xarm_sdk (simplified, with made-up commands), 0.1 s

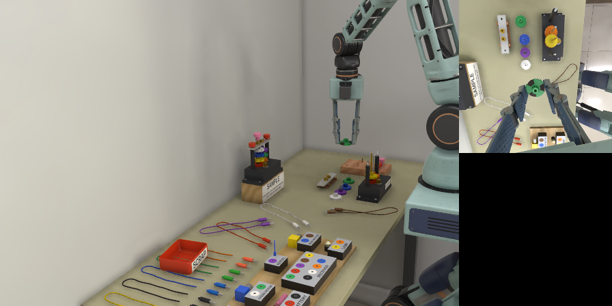R 367 -225 882, 0 -1 -100, -98 -22 0, 35. Base. Camera -141 1310 1358, 49 -82 -31, -86 -50 -5
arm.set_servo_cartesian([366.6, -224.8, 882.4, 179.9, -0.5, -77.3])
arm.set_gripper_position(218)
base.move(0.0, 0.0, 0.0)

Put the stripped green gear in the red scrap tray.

arm.set_servo_cartesian([392.7, -166.9, 883.4, 180.4, -0.3, -70.8])
arm.set_gripper_position(158)
